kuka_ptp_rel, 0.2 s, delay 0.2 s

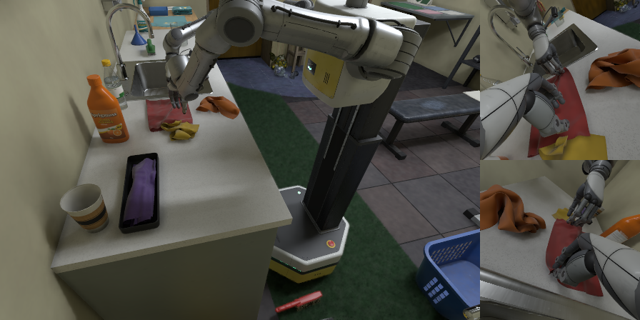R joints 51 76 -60 90 122 -58 -68, 599 -409 943, 0 2 -100, 20 98 2, 0, tips 18 47 133, 25 60 135, 6 58 135, -11 54 132. L joints 109 12 -130 81 29 9 90, 599 -214 980, 0 -2 -100, -21 98 -2, 34, tips 15 -26 134, 25 -76 135, 6 -76 136, -11 -76 131. Torso joints 788. Base. Camera 641 734 1505, -23 -72 -66, -96 28 3

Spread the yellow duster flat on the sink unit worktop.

R: PTP_REL {A1 -0.27, A2 0.22, A3 0.46, A4 -1.10, A5 0.34, A6 -1.01, A7 -1.06}
L: PTP_REL {A1 0.14, A2 -1.10, A3 -0.03, A4 -0.77, A5 0.52, A6 -0.64, A7 0.58}
L: GRIP(34.1)
